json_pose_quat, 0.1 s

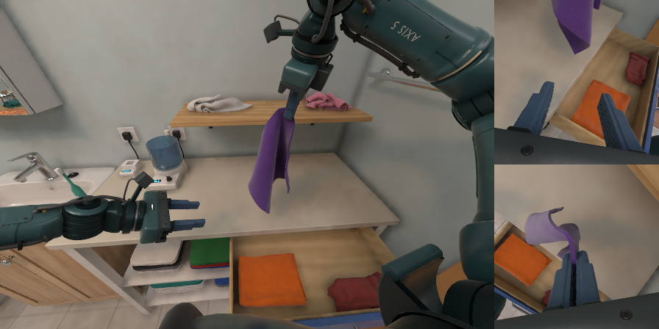R 444 -248 1293, 37 -8 -92, 59 -75 30, 3. L 412 7 1065, 12 -87 -47, -99 -12 -3, 50. Base. Head -19 36. Camera 112 -28 1416, 77 -26 -58, -32 -95 0
{"right": {"position": [0.444, -0.248, 1.293], "rotation": [0.104, 0.920, 0.340, 0.164], "gripper": 0.003}, "left": {"position": [0.412, 0.007, 1.065], "rotation": [0.332, 0.638, -0.573, 0.393], "gripper": 0.050}, "base": [0.000, 0.000, 0.000], "head": [-0.329, 0.620]}

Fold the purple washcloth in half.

{"right": {"position": [0.443, -0.248, 1.291], "rotation": [0.098, 0.937, 0.291, 0.163], "gripper": 0.002}, "left": {"position": [0.410, 0.003, 1.065], "rotation": [0.323, 0.660, -0.551, 0.396]}}
